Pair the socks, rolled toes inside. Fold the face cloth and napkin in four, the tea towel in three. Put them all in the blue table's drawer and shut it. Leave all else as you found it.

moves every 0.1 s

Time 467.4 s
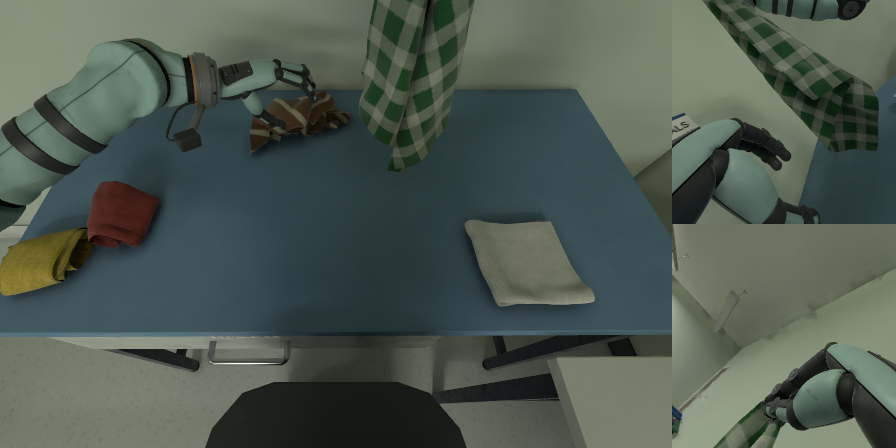C559 R525483339409542505458409503000t514536604i518542605m504532602e593543299 L485575349553582522424557469050t513492604i518429605m503429605e392567284 E500548

R499499498500494500500
hold
hold
hold
hold
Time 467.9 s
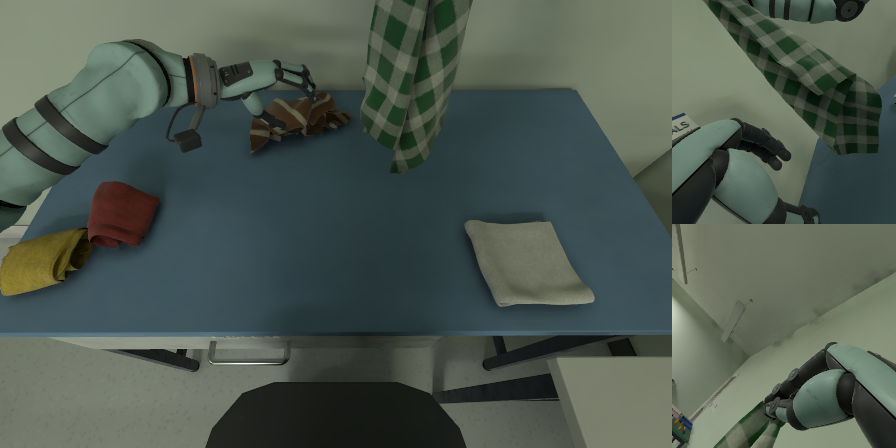C559 R524484339409542500458409500000t514536604i518542605m504532602e590543300 L485575349553582521424557469050t513492604i518429605m503429605e393567284 E500548

hold
hold
hold
hold
hold
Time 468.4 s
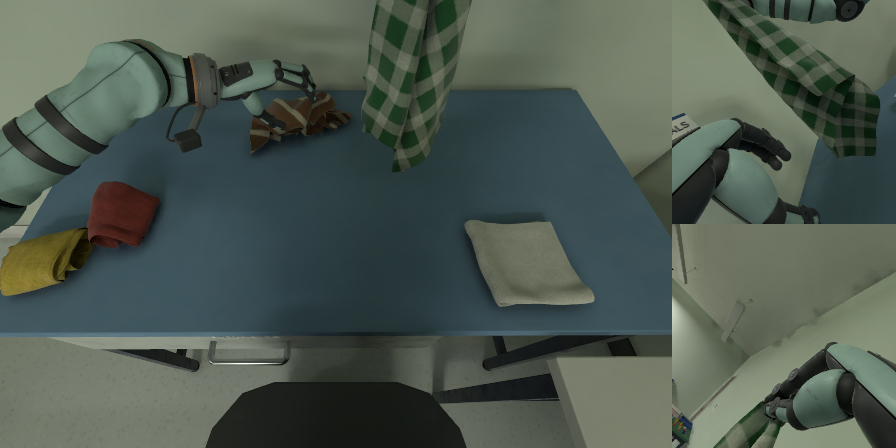C559 R524484339409542500458409501000t514536604i518542605m504532602e590543300 L485575349553582521424557469050t513492604i518429605m503429605e393567284 E500548

L502498499497501500500t500494500i500505500m500505500
L503496499494501501500
L504495498491501501500i500505500m500505500
L506493498487502500500t500495500m500501500
L507493498485502500500t501487498i500508499m500504499
